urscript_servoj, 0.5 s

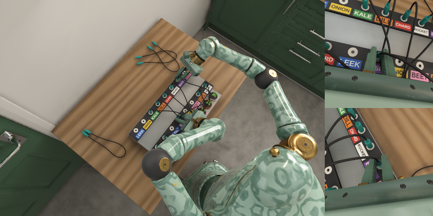R joints 96 33 -75 63 -88 87 -86, 654 -136 103, 6 70 -71, 100 -8 0, 12. L joints 128 1 -110 114 -145 107 95, 495 -4 103, 68 16 -71, 24 -97 1, 12. Torso joints 223. Base. Camera 364 261 1030, 22 -24 -95, -63 -77 5
servoj([1.6716, 0.5836, -1.3053, 1.0962, -1.5329, 1.5187, -1.5036]) # right
rq_move(226) # right
servoj([2.2403, 0.0234, -1.9270, 1.9902, -2.5373, 1.8600, 1.6542]) # left
rq_move(226) # left
set_torso([0.223])
set_base([0.000, 0.000, 0.0000])

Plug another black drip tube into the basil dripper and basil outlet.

servoj([1.6761, 0.5908, -1.3059, 1.1147, -1.5367, 1.5200, -1.4856]) # right
rq_move(254) # right
servoj([2.2476, 0.0269, -1.9220, 2.0001, -2.5299, 1.8651, 1.6526]) # left
rq_move(254) # left
set_torso([0.224])
set_base([0.000, 0.000, 0.0002])
